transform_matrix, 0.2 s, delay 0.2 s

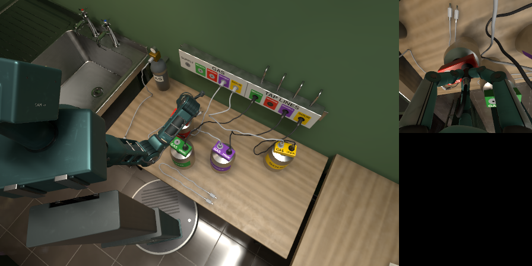R 362 -299 248, 9 11 -99, -99 6 -9, 11, tips 0 -12 150, 14 8 150, -12 7 150. Base. Camera -214 -284 1293, 40 -6 -91, -19 -98 -2
matrix: -0.054 -0.994 0.093 0.362 -0.992 0.064 0.109 -0.299 -0.114 -0.086 -0.990 0.248; gripper: 0.011; thumb: 0.000 -0.012 0.150; index: 0.014 0.008 0.150; middle: -0.012 0.007 0.150
base: 0.000 0.000 0.000

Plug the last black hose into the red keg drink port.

matrix: -0.054 -0.995 0.089 0.363 -0.992 0.064 0.113 -0.298 -0.118 -0.082 -0.990 0.241; gripper: 0.047; thumb: 0.000 0.025 0.119; index: -0.029 -0.017 0.103; middle: 0.032 -0.018 0.100
